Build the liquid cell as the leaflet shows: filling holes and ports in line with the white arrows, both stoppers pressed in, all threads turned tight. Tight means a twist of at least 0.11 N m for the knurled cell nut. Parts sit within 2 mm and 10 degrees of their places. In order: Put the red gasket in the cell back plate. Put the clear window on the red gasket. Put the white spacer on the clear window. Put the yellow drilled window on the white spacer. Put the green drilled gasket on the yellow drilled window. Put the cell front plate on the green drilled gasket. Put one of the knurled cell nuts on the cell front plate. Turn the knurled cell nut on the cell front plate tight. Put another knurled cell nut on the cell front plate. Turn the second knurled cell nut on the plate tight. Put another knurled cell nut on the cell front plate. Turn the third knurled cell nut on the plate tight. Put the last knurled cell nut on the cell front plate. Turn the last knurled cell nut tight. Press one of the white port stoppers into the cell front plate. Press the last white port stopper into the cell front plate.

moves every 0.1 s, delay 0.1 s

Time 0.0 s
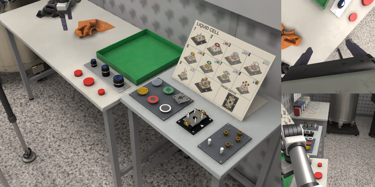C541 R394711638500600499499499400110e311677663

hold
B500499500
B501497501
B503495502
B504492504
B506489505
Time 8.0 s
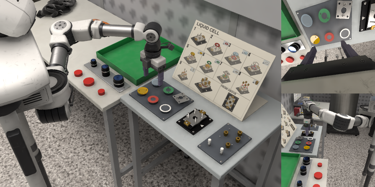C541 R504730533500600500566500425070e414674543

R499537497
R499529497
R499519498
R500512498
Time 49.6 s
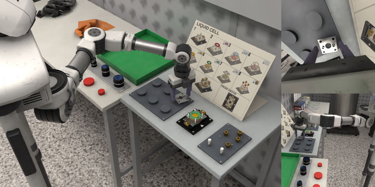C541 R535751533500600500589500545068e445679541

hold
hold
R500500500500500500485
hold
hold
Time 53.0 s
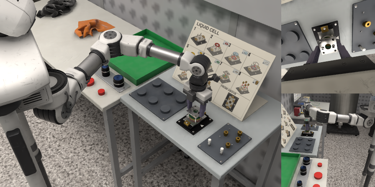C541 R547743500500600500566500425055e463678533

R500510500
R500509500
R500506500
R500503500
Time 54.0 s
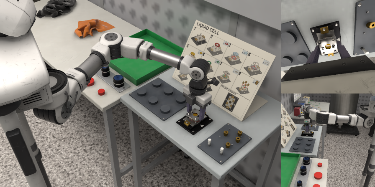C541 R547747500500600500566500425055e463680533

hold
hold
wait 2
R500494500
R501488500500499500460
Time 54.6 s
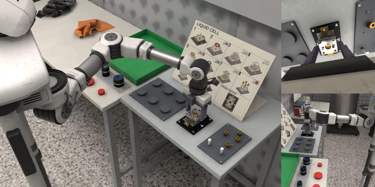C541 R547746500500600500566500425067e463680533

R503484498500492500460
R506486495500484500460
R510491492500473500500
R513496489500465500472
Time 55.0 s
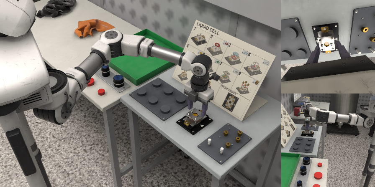C541 R549741498500600500580500441040e465677532

R515499488500459500500
R516500487500458500500
R516501487500457500500
R516501487500457499500
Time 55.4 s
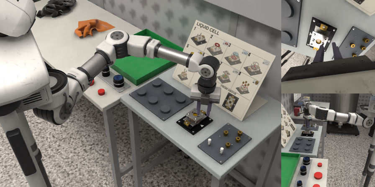C541 R556741494499600500600501494027e472676527

R516500487500457499500
R516500487500457500500
R516500487500457500500
R516501487501457500500
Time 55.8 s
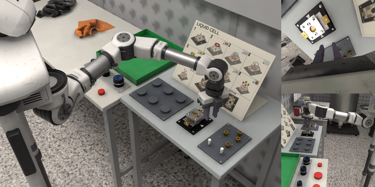C541 R562741488499600500585501552027e478675522

R516500487501457500500
R516500487500458500500
R516500488500459499500e513502486
R515501488500462499500
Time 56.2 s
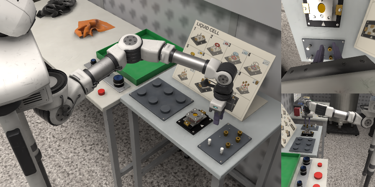C541 R569741484499600500542500591027e485674515

R514504488500467500500
R514506489500475500500
R511508491500485500500
R508507494500493499500
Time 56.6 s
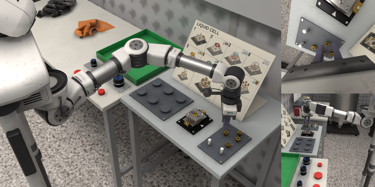C541 R574743479499600500507500600027e490676510

R504504497
hold
hold
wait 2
R500506500500499500500
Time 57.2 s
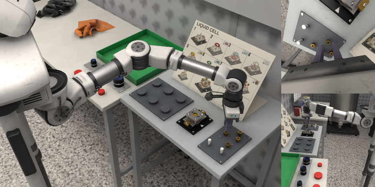C541 R575744479500600500505500600027e490677509

R500512500
R500518500500499500500
R500519500500499500500
R500515500
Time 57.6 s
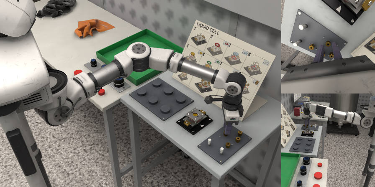C541 R575750479500600500504500600027e491679509

R500510500
R500505500
hold
hold
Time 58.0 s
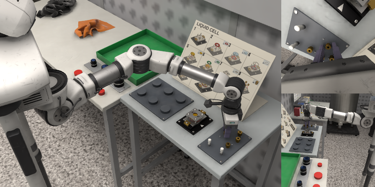C541 R575753479500600500503500600027e491681509

R500499500500500500473
hold
hold
hold
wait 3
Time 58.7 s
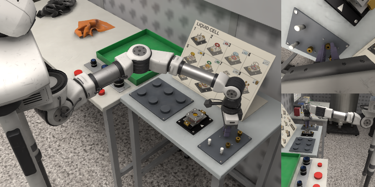C541 R575753479500600500503500600016e491681509

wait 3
R500494500
R500487500
R500475500
R499467500500499500500
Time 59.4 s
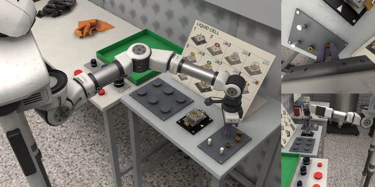C541 R575748479500600500503500600016e490678509

R497466503500492500500
R494473507500484501500
R490482512500473501500
R486490515500465500500
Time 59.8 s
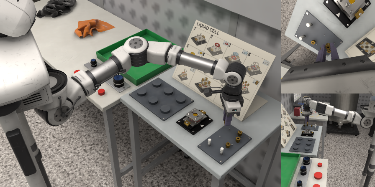C541 R573737481500600500483500598016e488672511

R484496517500460500500
R484499517500459500500
R484500518500458501500
R484500518500458500500
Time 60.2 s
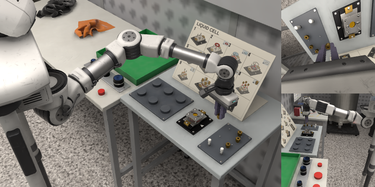C541 R567735488500600500432500574016e481668517

R483500518500458500500
R483500517501458500500
R484500517500458501500
R484500517500458501500
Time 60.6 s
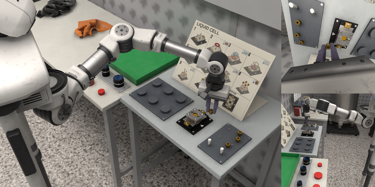C541 R560735495500600500403500524016e474663522

R484500518500458500500
R484500518500458500500
R484500517500459500500e483495511
R484500517500460500500e484503513
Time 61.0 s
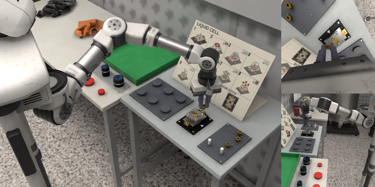C541 R553735501500600500406500466016e467659525

R486500515500465500500e485502511
R489501512500471500500e488498507
R492505508500479501500
R494509506500485501500
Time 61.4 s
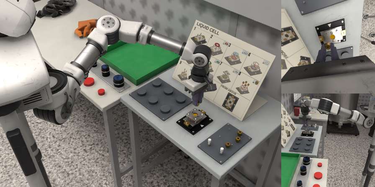C541 R548736506500600500428500431016e462660529

R497511503
R500509501
R501506500500500500500
hold
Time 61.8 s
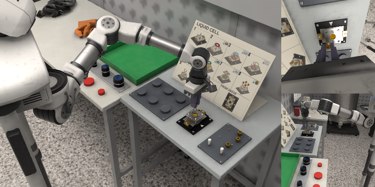C541 R547740507499600500433499426016e462661529

hold
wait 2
R500502500
R500504500
R500506499
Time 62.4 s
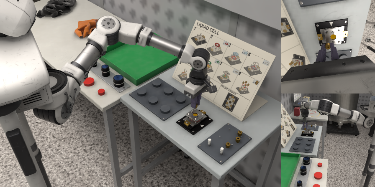C541 R547741507499600499433499426016e462661529

R500506499
R500505500
R500504500
R500502499500500500500
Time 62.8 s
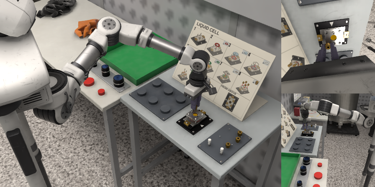C541 R547742507500600500433500426016e462662529

hold
hold
R500502499500522500500
R500502499500545500500
R500502499499558500500
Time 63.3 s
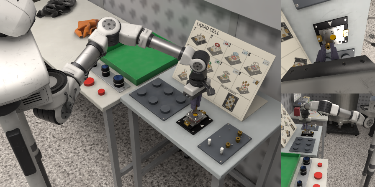C541 R547742507500600500415500448015e462663530

R500502499499559500500
R500502499499560500500
R500502499499560500500
R500502499499560500500
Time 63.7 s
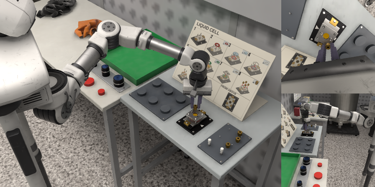C541 R547742507500600500404500527015e461667531

R500502499500559500500
R500502499500559500500
R500502499499560501500
R500502499499560501500
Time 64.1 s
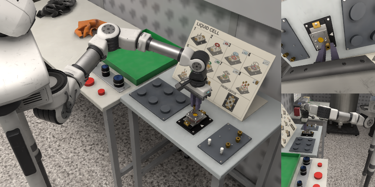C541 R548742507500600500454500589015e461671533

R500502499500560501500
R500502499500559500500
R500502499500559500500
R500501500499560500500
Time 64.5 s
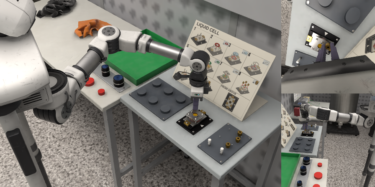C541 R547742507500600500533500595015e461674533

R500501500499560501500
R500501500500560501500
R500501500500559500500
R500501500500559500500
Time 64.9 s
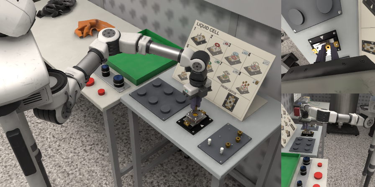C541 R547743507500600500592500540015e461677534

R501501500500559500500
R501501500500559500500
R501501500500558500500
R501501500500558501500
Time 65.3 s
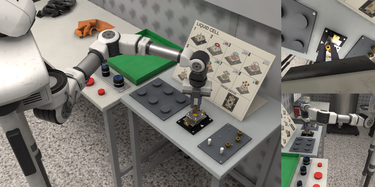C541 R547743507500600500592500460015e461679534

R501501500500559501500
R501501500500559500500
R501501500500559500500
R501501500500559500500
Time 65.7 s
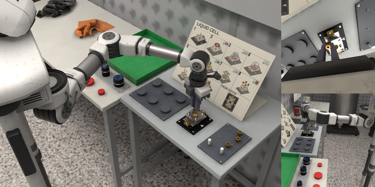C541 R547743507500600500534500406015e461680534

R501501500500555500510
R501501500500536500507
R501501500500515500500
hold
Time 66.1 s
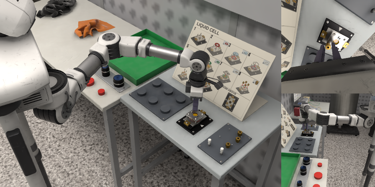C541 R548743507500600500482500402025e461681534

R500500500500497500500
R500499500500478500500
R500500500500457500500
R500500500500445500500
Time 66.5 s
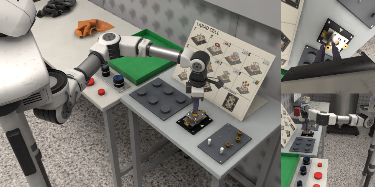C541 R548743507500600500510500401022e461681534

R500500500500443500500e500500500
R500500500500443500500
R500500500500443500500
R500500500500443500500
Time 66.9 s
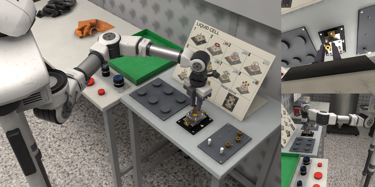C541 R548743507499600500578500437022e461680534

R500500500500443499500
R500500500500443499500
R500500500500443500500
R500500500500443500500
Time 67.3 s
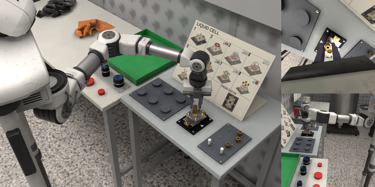C541 R548743507500600500599500512022e461678534

R500500500500443500500
R500500500500443500500
R500500500500442500500
R500500500500442500500
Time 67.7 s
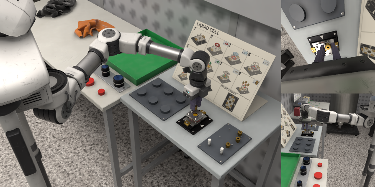C541 R548743507500600500561500579022e461676533

R500500500500443500500
R500500500500443500500
R500500500501443500500
R500500500501443500500
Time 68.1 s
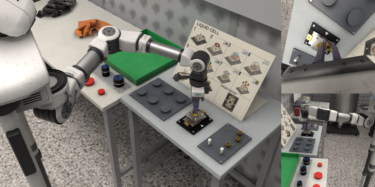C541 R548743507500600500486500599022e461673533

R500500499500443500500
R500500500500443499500
R499500500500443500500
R499500500500443500500e501494498
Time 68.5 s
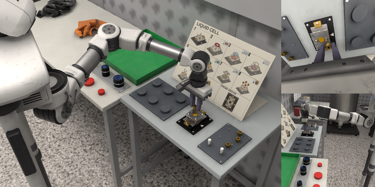C541 R547743507500600500419500559022e461669532

R500500500500443500500
R500500501500443500500
R500500500500443500500
R500500500500443500500
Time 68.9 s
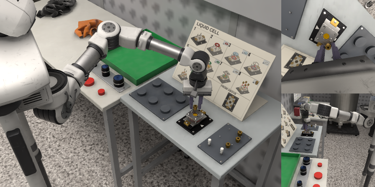C541 R548743507500600500401500484022e462666531

R500500500501443500500
R500500500501442500500
R500500499500446500500
R500500499500465500500
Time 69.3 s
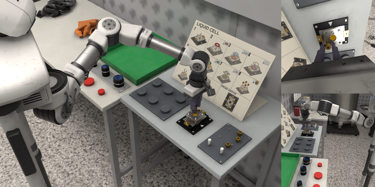C541 R548743507500600500442500419022e462661529

R500500500500486500500
hold
R500500501500500500486
hold
R500500500
